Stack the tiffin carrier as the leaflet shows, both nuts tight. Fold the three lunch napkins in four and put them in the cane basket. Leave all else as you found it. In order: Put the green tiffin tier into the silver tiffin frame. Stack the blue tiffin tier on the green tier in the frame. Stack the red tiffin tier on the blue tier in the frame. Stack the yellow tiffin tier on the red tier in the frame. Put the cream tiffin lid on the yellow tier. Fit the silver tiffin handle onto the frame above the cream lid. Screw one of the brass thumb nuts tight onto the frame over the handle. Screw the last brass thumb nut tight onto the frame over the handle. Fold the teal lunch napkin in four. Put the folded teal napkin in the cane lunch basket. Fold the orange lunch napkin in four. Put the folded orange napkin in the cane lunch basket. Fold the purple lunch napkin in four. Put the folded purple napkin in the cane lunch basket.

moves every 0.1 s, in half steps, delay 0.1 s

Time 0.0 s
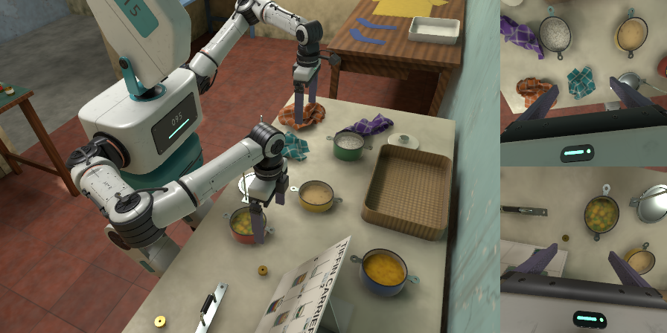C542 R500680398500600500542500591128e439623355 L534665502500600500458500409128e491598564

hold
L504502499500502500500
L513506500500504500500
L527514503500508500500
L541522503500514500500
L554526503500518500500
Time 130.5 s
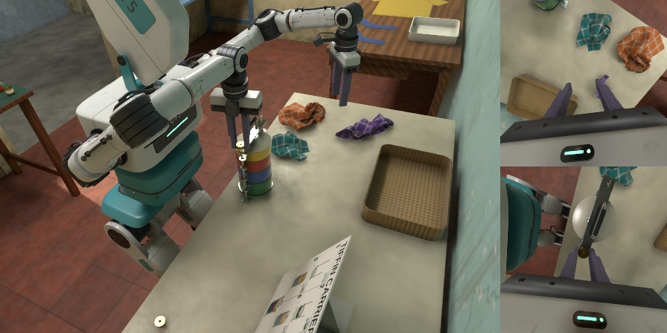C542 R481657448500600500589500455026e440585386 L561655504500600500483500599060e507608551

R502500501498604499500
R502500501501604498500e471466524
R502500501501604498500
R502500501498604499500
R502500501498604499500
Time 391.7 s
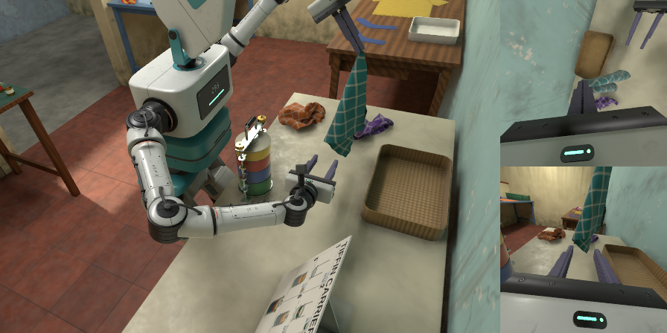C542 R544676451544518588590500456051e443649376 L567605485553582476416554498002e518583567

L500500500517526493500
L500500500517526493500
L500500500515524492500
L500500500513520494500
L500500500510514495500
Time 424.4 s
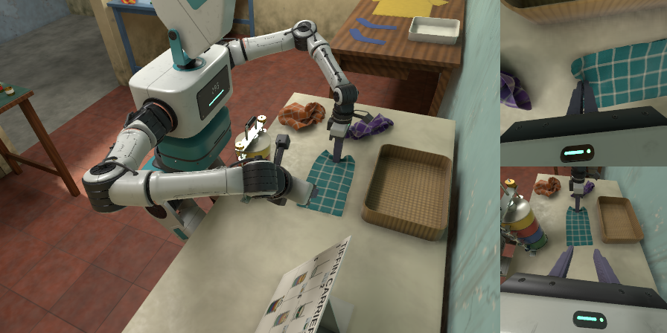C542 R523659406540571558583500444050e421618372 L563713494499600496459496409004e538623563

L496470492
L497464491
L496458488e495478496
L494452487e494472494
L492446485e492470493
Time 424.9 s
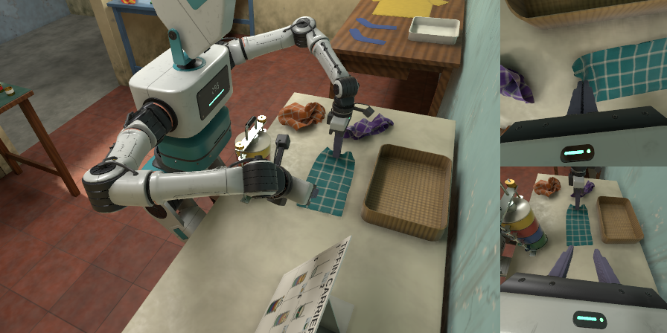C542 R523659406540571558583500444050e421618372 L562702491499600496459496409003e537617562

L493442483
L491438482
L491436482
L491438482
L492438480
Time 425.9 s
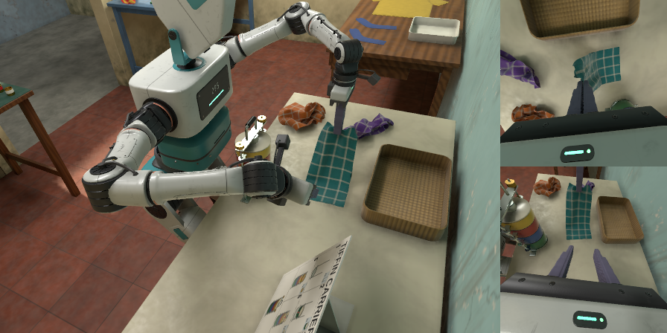C542 R523659406540571558583500444050e421618372 L558669480499600496459496409003e532603553

L494442479501506498500
L496444480501512496500
L496446480502516494500
L497448478503518492500
L499450478503520491500
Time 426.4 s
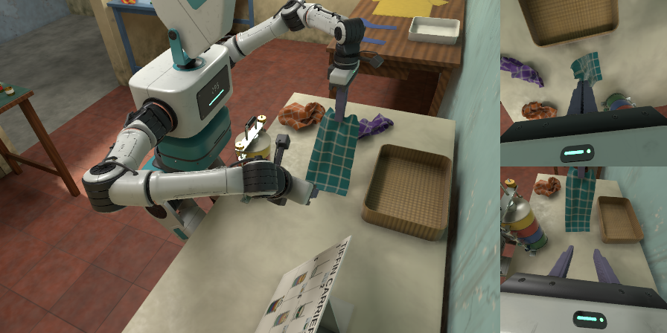C542 R523659406540571558583500444050e421618372 L556653475501600497450498413003e528598544

L501452479503522491500e477476469
L501454479503524491500
L501458479504526489500
L503462478504528489500
L505464478504528489500
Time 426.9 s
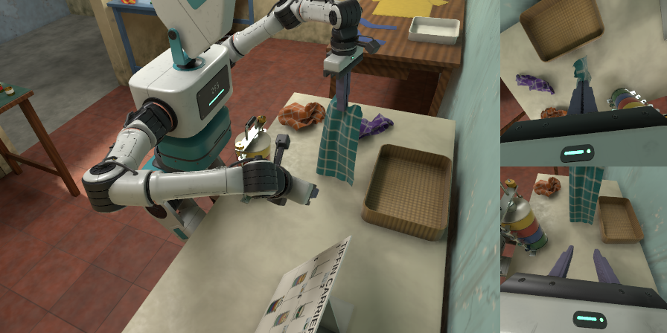C542 R523659406540571558583500444050e421618372 L556640469511599499432507427003e522593536

L504466480504528489500
L506468481504530489500
L509470480504530487500
L509474478506530487500
L509478478506532487500
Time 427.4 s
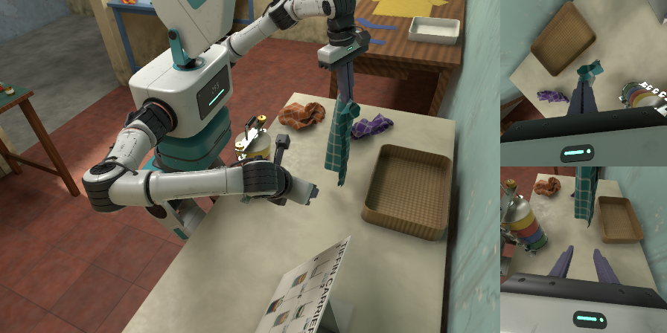C542 R523659406540571558583500444050e421618372 L558631463521598499415518450003e517591528

L513480479504532487500
L515482482503532486500
L515484480504532489500
L517488480504532489500e490494492
L518492478504530487500
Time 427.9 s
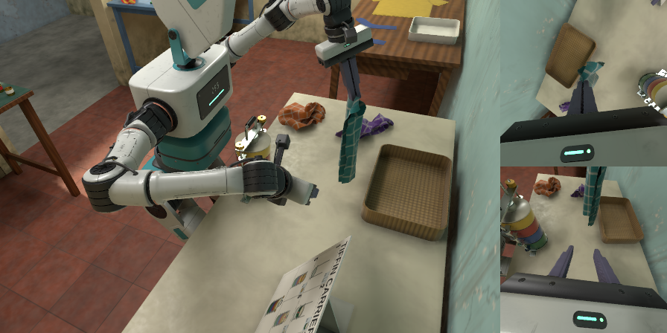C542 R523659406540571558583500444050e421618372 L562626457531595495407530479003e514590525

L521492480504530487500
L521496480504530489500
L524498478504528489500
L526500479504526489500
L526502479504526489500
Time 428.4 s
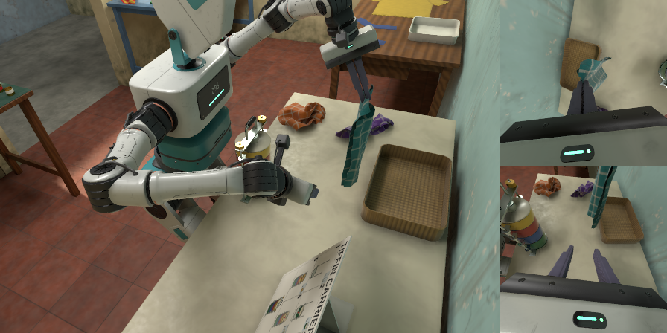C542 R523659406540571558583500444050e421618372 L568625452540591489409541507003e514591523

L528504480503524491500
L530504480503522492500
L530506478503520492500
L528506480501518492500
L527506482501514492500
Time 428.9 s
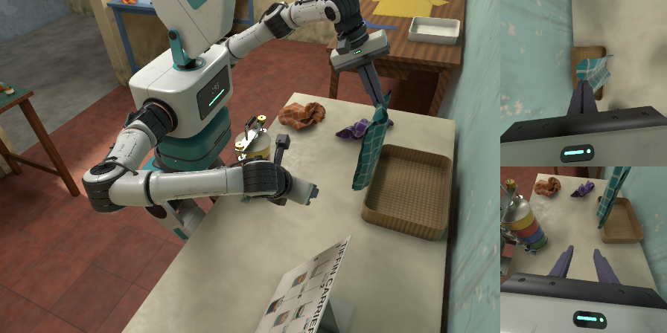C542 R523659406540571558583500444050e421618372 L576626446544588483416547527003e515595520

L526504485502512494500
L520504485501510496500
L516504489501506498500
L513502494501504498500
L508500496
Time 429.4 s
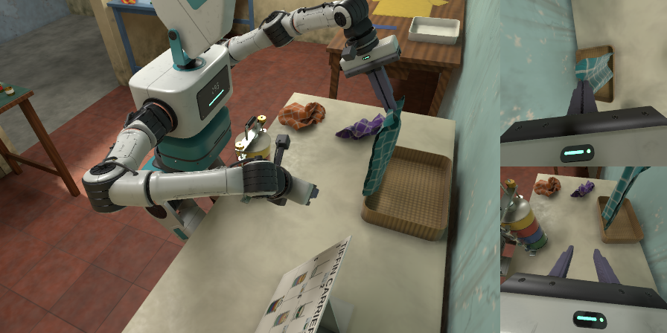C542 R523659406540571558583500444050e421618372 L582628443545587479421550535003e513599514

L503500497
hold
L500500500
hold
hold
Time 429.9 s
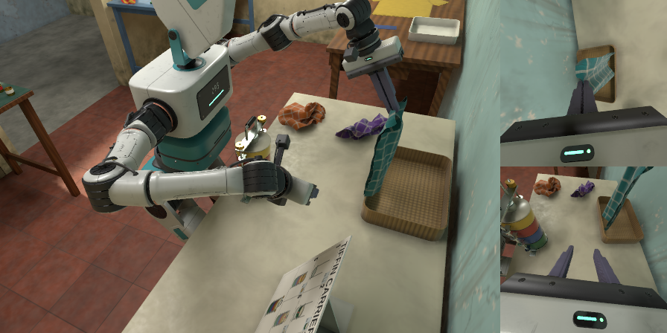C542 R523659406540571558583500444050e421618372 L583628442546586479421550536003e512600512

hold
hold
hold
hold
hold
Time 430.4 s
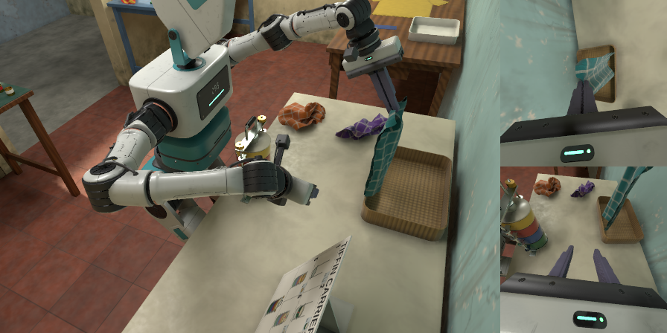C542 R523659406540571558583500444050e421618372 L583628442546586479421550536003e512600512

hold
L503504499
L505510497
L508520494
L513526494499500497500
L515534492
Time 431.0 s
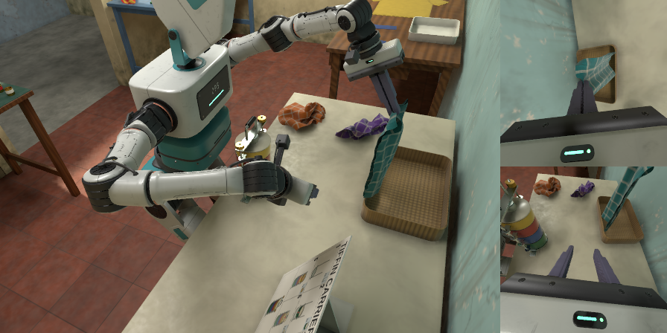C542 R523659406540571558583500444050e421618372 L584631441546586479421551536003e514601513

L517538493499502497500
L518538491499502497500
L520536492497500495500e515508511
L520536490496500492500e516504516
L520534490496500492500e517510518
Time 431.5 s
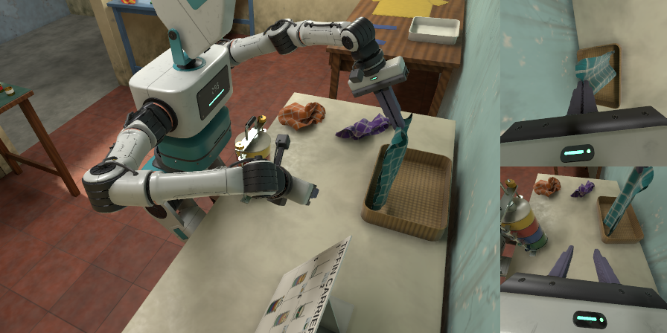C542 R523659406540571558583500444050e421618372 L589641439549584478424554535003e519605517

L522534490494500492500e520510517
L522534490495500490500
L524534491496500488500
L525534489496500488500
L525534489496500488500
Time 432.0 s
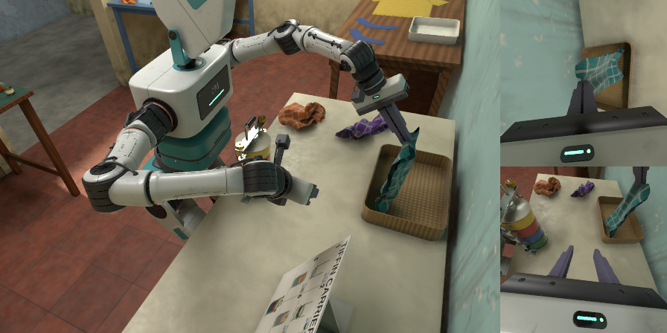C542 R523659406540571558583500444050e421618372 L595651436557578474429563532003e523608520

L523534487493502489500
L523532489493502489500
L524532491496500488500
L525532489496500488500
L523534489495500490500
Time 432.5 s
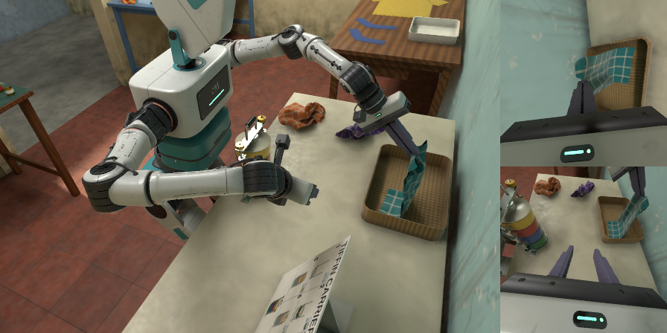C542 R523659406540571558583500444050e421618372 L602660433565570471436571529003e526613521

L523534489495500490500
L523534489496500488500
L523532489496500488500
L522532490495500490500
L522532490495500490500e498522487
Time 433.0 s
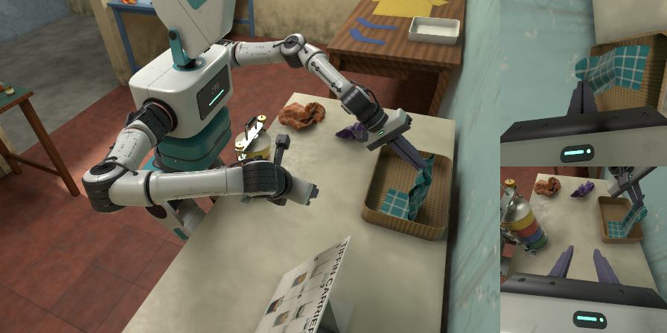C542 R523659406540571558583500444050e421618372 L609670430572562468444579526003e527620519

L522534490495500490500e497524482
L523532489495500490500
L522532490495500490500
L520530492497500491500e498540487
L518526491496500492500e497542489
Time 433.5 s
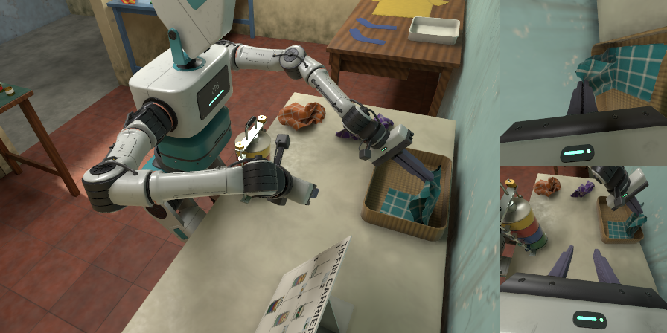C542 R523659406540571558583500444050e421618372 L615679428577553465452585522003e526629515

L513518494496500494500
L508510496497500495500
L504504499
hold
hold
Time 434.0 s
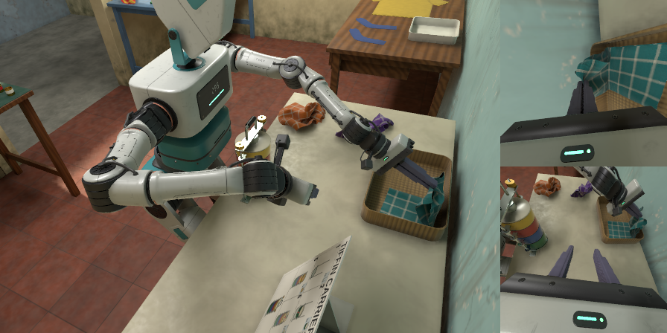C542 R523659406540571558583500444050e421618372 L617683427579550464455587521003e525634513

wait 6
L497504501
L492508504501502503500
L487514508503502505500
L482518511504502508500
L477520511504504508500
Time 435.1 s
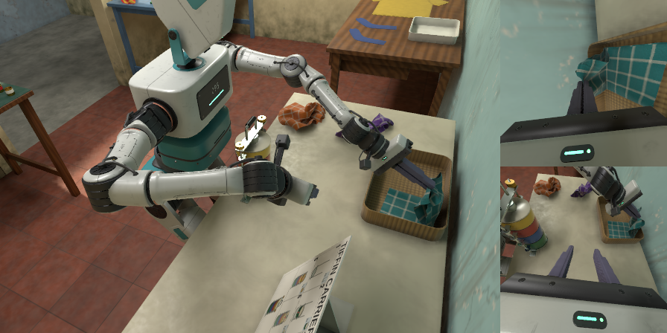C542 R523659406540571558583500444050e421618372 L614686428577553464452585523003e527632516

L479522514504504508500
L479526514504504508500
L477526511504502508500
L479524512506502508500
L479524512506504508500
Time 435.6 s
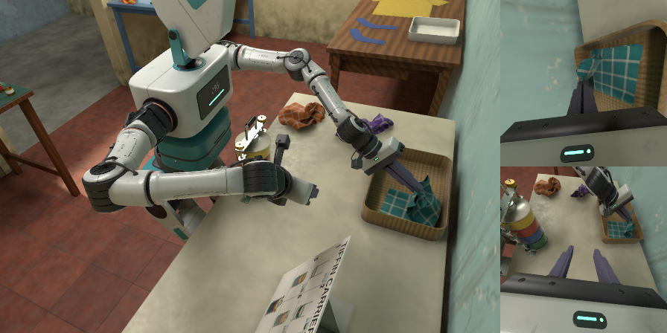C542 R523659406540571558583500444050e421618372 L609692431572559464448581527003e530630521

L479526512504504508500
L479528512504504508500e504492512
L480530510504504508500
L482528511504502508500
L481530513506502508500
